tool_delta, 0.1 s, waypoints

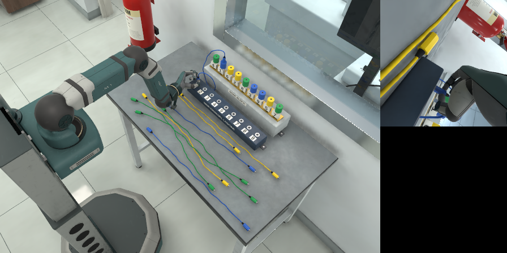R 36 1242 1137, 96 14 23, -21 -13 97, 3, tips 18 33 106, 18 58 108, 7 44 67. Base. Camera 2125, -1 82 57, 100 1 0

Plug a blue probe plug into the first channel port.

R505500501500500498497t500502499i500496499m500500500 B500500500
